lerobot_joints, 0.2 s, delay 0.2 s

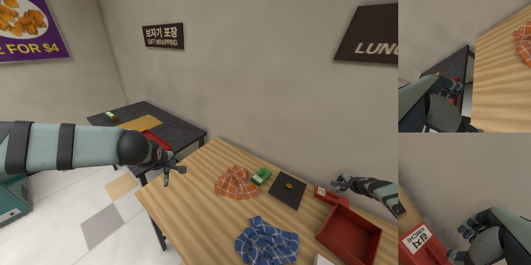R joints 104 53 26 48 13 -7 -40, 603 -627 102, 16 -9 -98, 85 -49 18, 30, tips 13 18 104, 18 61 105, 3 61 105, -10 61 102. L joints 152 25 47 121 52 -4 -1, 481 133 293, 0 0 -100, -100 0 0, 81, tips 13 10 103, 18 -89 104, 3 -89 105, -11 -90 102. Torso joints 741. Base. Camera 143 4 694, 83 6 -56, 7 -100 0
{"right_j1.pos": 104.1, "right_j2.pos": 53.4, "right_j3.pos": 25.8, "right_j4.pos": 47.8, "right_j5.pos": 12.6, "right_j6.pos": -6.7, "right_j7.pos": -40.1, "right_grip.pos": 37, "right_thumb_x.pos": 12.6, "right_thumb_y.pos": 18.2, "right_thumb_z.pos": 104.1, "right_index_x.pos": 17.6, "right_index_y.pos": 60.6, "right_index_z.pos": 105.2, "right_middle_x.pos": 3.4, "right_middle_y.pos": 61.0, "right_middle_z.pos": 105.1, "right_ring_x.pos": -10.4, "right_ring_y.pos": 61.2, "right_ring_z.pos": 102.3, "left_j1.pos": 151.6, "left_j2.pos": 25.3, "left_j3.pos": 46.8, "left_j4.pos": 121.2, "left_j5.pos": 51.9, "left_j6.pos": -3.8, "left_j7.pos": -1.4, "left_grip.pos": 100, "left_thumb_x.pos": 12.6, "left_thumb_y.pos": 10.3, "left_thumb_z.pos": 103.3, "left_index_x.pos": 17.8, "left_index_y.pos": -89.0, "left_index_z.pos": 104.3, "left_middle_x.pos": 3.4, "left_middle_y.pos": -89.5, "left_middle_z.pos": 105.3, "left_ring_x.pos": -10.6, "left_ring_y.pos": -90.1, "left_ring_z.pos": 102.1, "t1.pos": 741.3, "forward.pos": 0.0, "left.pos": 0.0, "turn_left.pos": 0.0}

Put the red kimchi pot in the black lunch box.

{"right_j1.pos": 101.4, "right_j2.pos": 52.5, "right_j3.pos": 26.7, "right_j4.pos": 47.0, "right_j5.pos": 12.8, "right_j6.pos": -5.0, "right_j7.pos": -37.7, "right_grip.pos": 38, "right_thumb_x.pos": 12.7, "right_thumb_y.pos": 18.0, "right_thumb_z.pos": 104.1, "right_index_x.pos": 17.6, "right_index_y.pos": 60.2, "right_index_z.pos": 104.9, "right_middle_x.pos": 3.4, "right_middle_y.pos": 61.1, "right_middle_z.pos": 105.1, "right_ring_x.pos": -10.4, "right_ring_y.pos": 60.6, "right_ring_z.pos": 102.3, "left_j1.pos": 151.6, "left_j2.pos": 25.3, "left_j3.pos": 46.8, "left_j4.pos": 121.1, "left_j5.pos": 51.8, "left_j6.pos": -3.8, "left_j7.pos": -1.4, "left_grip.pos": 100, "left_thumb_x.pos": 12.6, "left_thumb_y.pos": 10.3, "left_thumb_z.pos": 103.3, "left_index_x.pos": 17.8, "left_index_y.pos": -89.0, "left_index_z.pos": 104.3, "left_middle_x.pos": 3.4, "left_middle_y.pos": -89.5, "left_middle_z.pos": 105.3, "left_ring_x.pos": -10.6, "left_ring_y.pos": -90.1, "left_ring_z.pos": 102.1, "t1.pos": 741.2, "forward.pos": -0.2, "left.pos": 0.0, "turn_left.pos": 0.0}
